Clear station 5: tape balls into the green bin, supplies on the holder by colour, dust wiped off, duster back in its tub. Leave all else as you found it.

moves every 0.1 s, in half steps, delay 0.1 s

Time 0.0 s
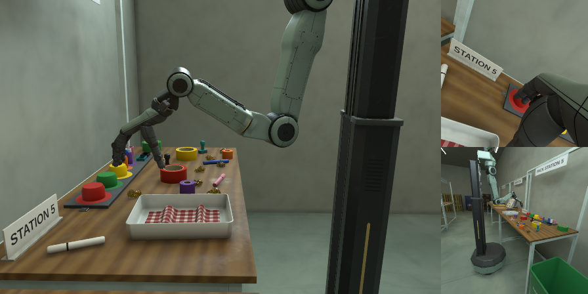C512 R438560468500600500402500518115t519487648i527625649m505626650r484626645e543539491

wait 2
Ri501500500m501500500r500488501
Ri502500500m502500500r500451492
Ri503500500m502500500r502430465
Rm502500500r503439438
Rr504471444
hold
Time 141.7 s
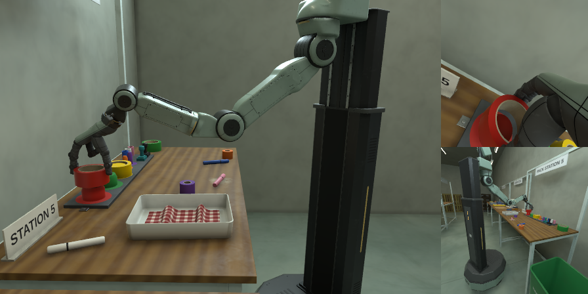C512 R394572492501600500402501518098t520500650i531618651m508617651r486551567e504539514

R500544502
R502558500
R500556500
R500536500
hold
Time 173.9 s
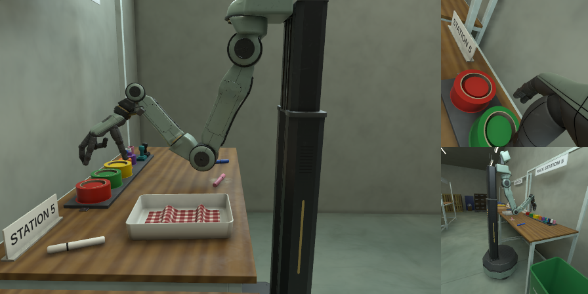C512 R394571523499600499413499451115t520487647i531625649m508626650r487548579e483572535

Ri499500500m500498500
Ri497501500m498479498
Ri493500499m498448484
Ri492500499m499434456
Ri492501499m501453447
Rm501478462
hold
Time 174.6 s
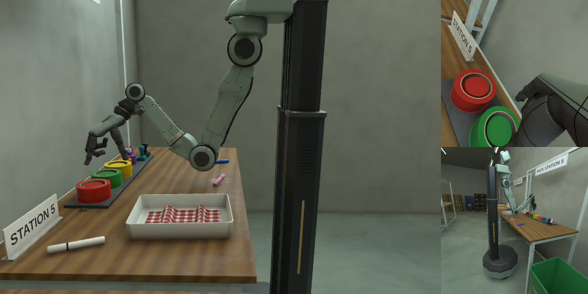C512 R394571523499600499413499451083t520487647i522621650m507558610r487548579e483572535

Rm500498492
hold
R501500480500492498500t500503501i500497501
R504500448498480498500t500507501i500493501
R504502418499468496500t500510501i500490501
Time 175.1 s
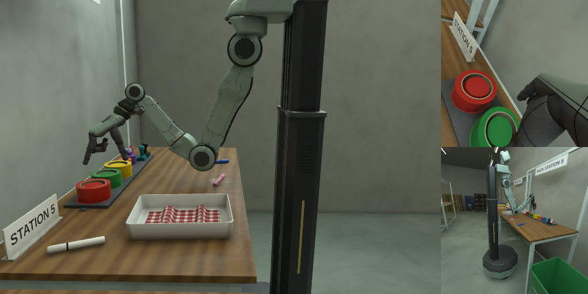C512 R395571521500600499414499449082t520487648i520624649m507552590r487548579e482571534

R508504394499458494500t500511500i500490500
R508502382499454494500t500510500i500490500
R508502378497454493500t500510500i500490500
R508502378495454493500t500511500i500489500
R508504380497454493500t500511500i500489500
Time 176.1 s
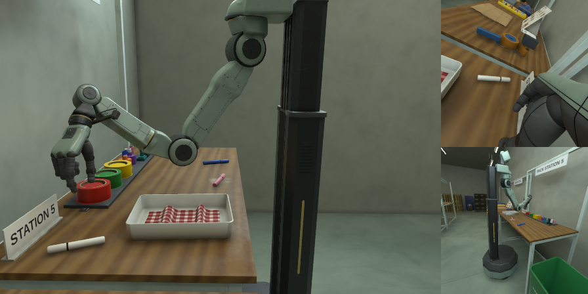C512 R399573459512599502481504402033t520519649i520590650m507552590r487548579e463559512

R507502388497458495500t500508500i500495500
R508502396497462495500t500502499i500495499
R506502408497466495500t500499500i499500500
R504502418496468497500t500501500i500499500
R505502426496472497500t500505499i500496499m500500499
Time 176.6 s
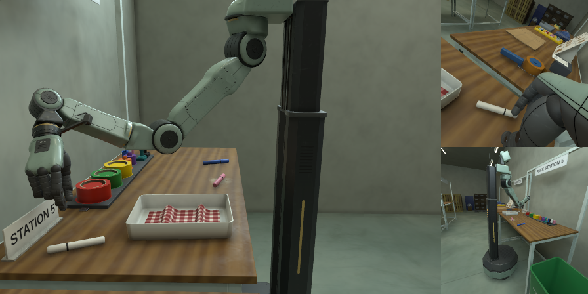C512 R401574429517598506521503402020t519528648i520582650m508552590r487548579e452544493

R504510436496476497500t500501500i500499500m501500500
R502518448496480497500t500501500i500499500
R501512470498490500500t501507499i501493499m500500498r500500498
R499502492t500499500i500501500m499500500r500500501
Rt500505499i500496499m500500499r500500499
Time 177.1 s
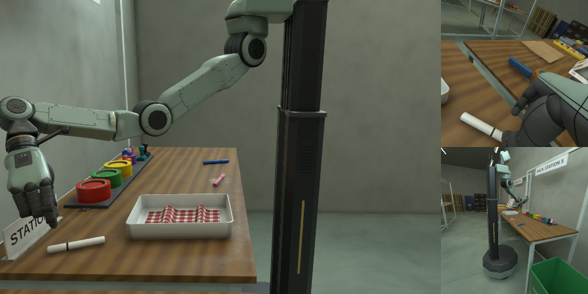C512 R402577413518598508541500409016t520531648i520580650m508552589r487548579e446529482

Rt499497501i499504501m500500502r500500501
R500502500
R500522500r500500501
R500546500
R500560502
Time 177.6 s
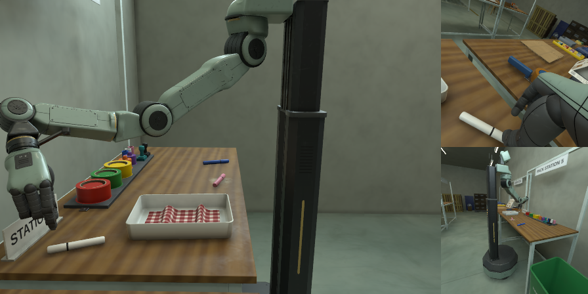C512 R402579413517598508540500409016t519531649i520582650m508552590r487548579e447530482

R500560502t500502500i500498500
R500552500t500506500i500495500
R500540500t500509500i501492500
R500522500t500510500i501490500
Rt500502499i500497499m500500499
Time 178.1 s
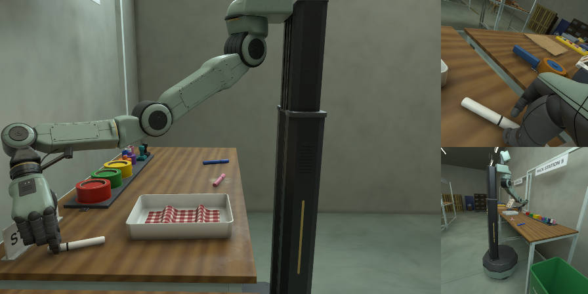C512 R402594413518598508540500409010t519536649i520577650m508552590r487548580e446529482

Rt501506498i501493498m500500497r500500498
Rt501512496i502488496m500499496r500500496
Rt501515496i502486496m500500496
Rm500500496r500500496
Rt502514496m500500496r500500497
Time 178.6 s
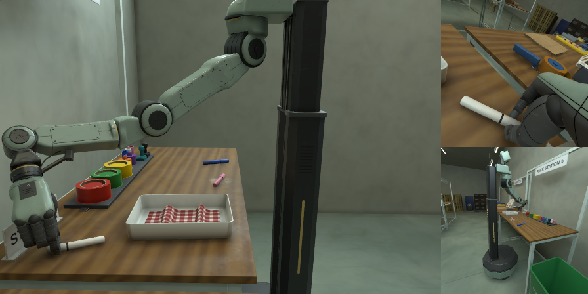C512 R402595413517598508540500408002t519541648i521572650m508552586r487548576e446529482

Ri502487496m500500496r500500497
Rm500500496r500501497
hold
R500496502m500500496r500501497
R494474511498500502500
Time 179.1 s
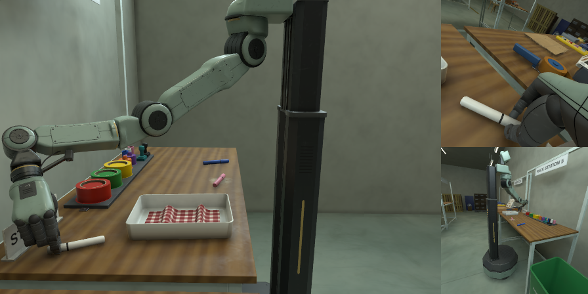C512 R402595413517598508540500409002t519541648i521572650m508552580r487549572e446529482

R490448525497500506500m500501497r500501497
R481442546497502508500
R474448563494504511500
R469454570494504513500m500501499r500501499
R465450584494504515500
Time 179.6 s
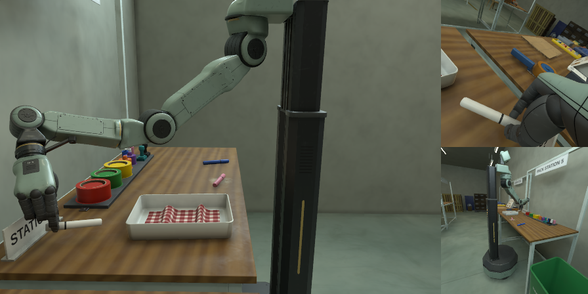C512 R398583422511599504539499408002t519541648i521572650m508553577r487551568e449538489

R461446597493506517500
R460446605493506519500
R462450607493506519500
R463456610493506519500
R465464612495506521500
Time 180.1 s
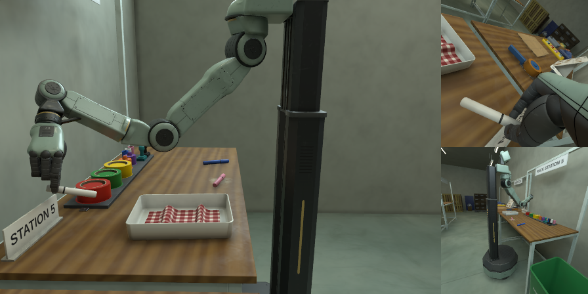C512 R387568448492600496534499406003t519541648i521572650m508554576r487551567e450547505

R469468615494508523500
R472472617494508523500
R474476619496508524500
R476480620498506524500
R480484618498506524500
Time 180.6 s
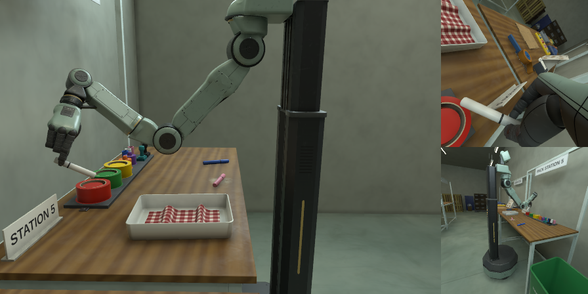C512 R378559480470595491527500404003t519541648i521572650m508554576r487551567e452553522

R484488619498508524500
R488490622498508526500
R490492622498508526500
R494496620500508526500
R498496621502508527500
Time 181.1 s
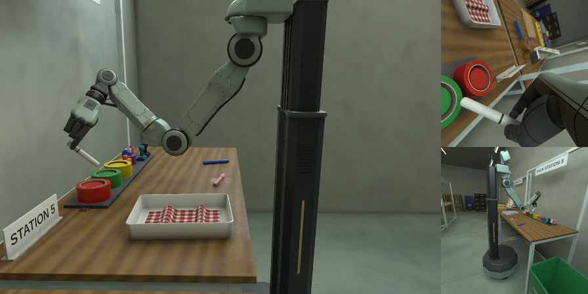C512 R373555514447584492520503402003t519541648i521572650m508554576r487551567e459558539

R500498619502510527500
R504500620502510527500
R508502621504510527500
R510500621504510527500
R514502619504510527500
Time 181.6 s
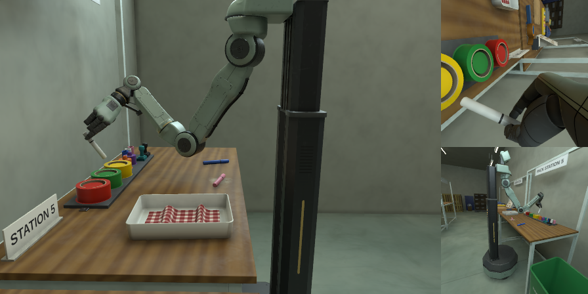C512 R373554549426567498510508401003t519541648i521572650m508554576r487551567e470563552

R517504618506510527500
R521506618508510526500
R525504617508510526500
R527504615508512528500
R531506616508512528500
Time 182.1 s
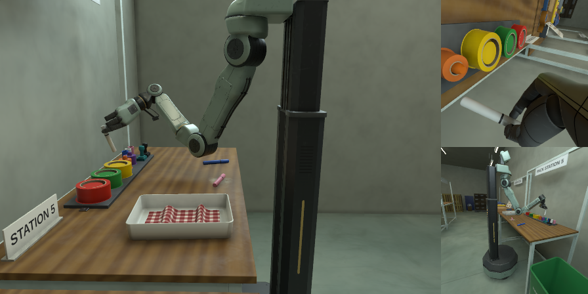C512 R378554583412546508499515401003t519541648i521572650m508554576r487551567e481566562

R533506614510512528500
R532506610510512526500
R525516587507510519500
R518522557506508513500
R510516528503504507500
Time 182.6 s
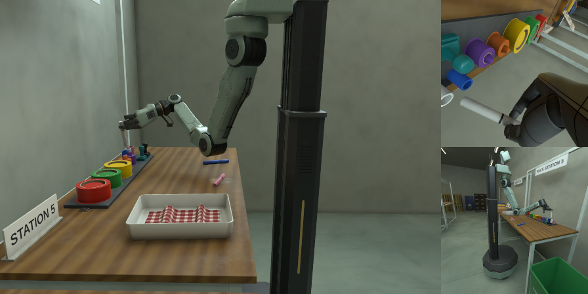C512 R386555613404522520485520403003t519541648i521572650m508554576r487551567e491567568

hold
hold
hold
hold
R498504500
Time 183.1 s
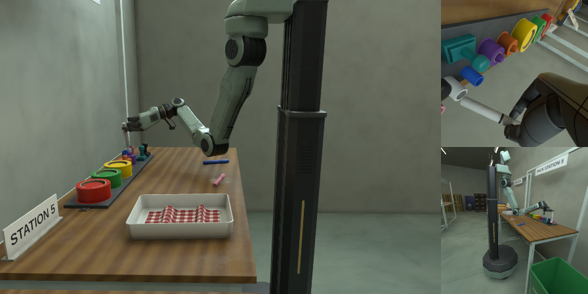C512 R387557617404519522482521404003t519541648i521572650m508554576r487551567e492567568

R498508500500500498500
R500510498
R500508498
R500506498
R501504496
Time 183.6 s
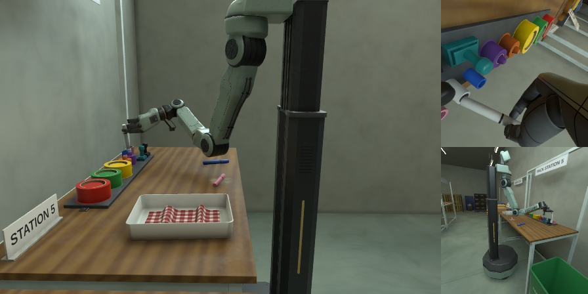C512 R387559617404520522483521404003t519541648i521572650m508554576r487551567e492567568

R499502494
R499500494
R499502494
R499502494
R498502498498500500500
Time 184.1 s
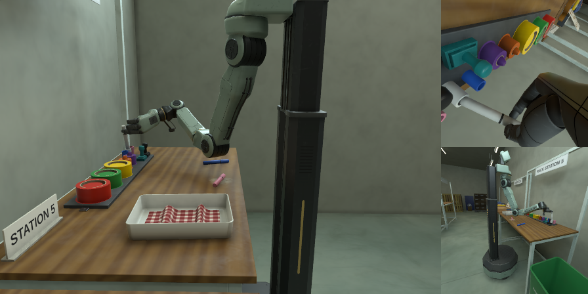C512 R387560615404520522483521404003t519541648i521572650m508554576r487551567e493568567

R500504502496500499500
R501506506494500501500
R503506509492500501500t503514496
R503506509492500501500
R501506508491500503500
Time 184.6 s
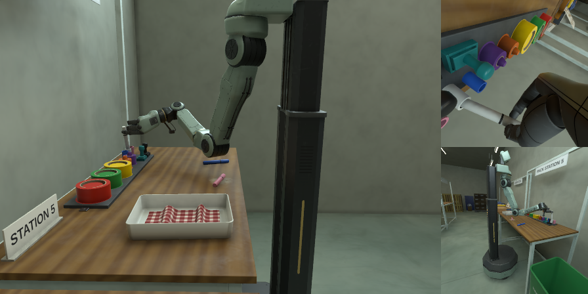C512 R387561616404521520483516403003t519541648i521572650m508554576r487551567e493568567

R500506510491500503500
R503506509492500501500
R503506509492500501500
R503506509492500501500
R501506508492500501500
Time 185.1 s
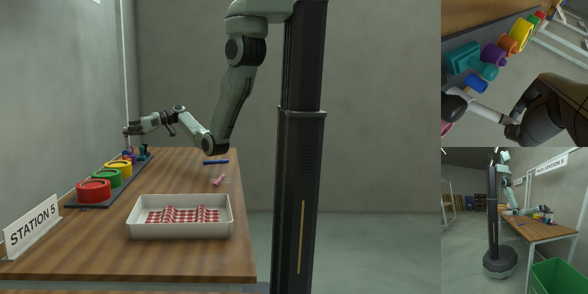C512 R388563619404521519482507402003t519541648i521572650m508554576r487551567e493567569

R501508508492500501500
R501506508493500503500
R501508508493500503500
R503508507492502501500
R503508507492500501500
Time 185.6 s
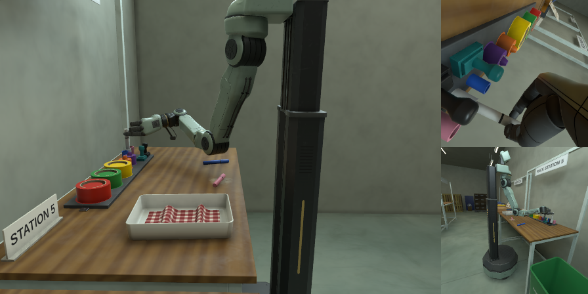C512 R388565621404520517482500402003t520541648i521572650m508554576r487551567e493566571

R501510506494500501500
R499510506
R500510502498500500500
R502510500
R502510500
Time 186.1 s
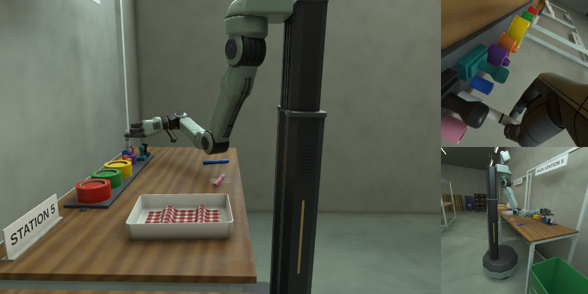C512 R388568622404521516482495402003t520541648i521572650m508554576r487551567e493566572

R500508500
hold
hold
Rt503513496
Rt501506498i501494498
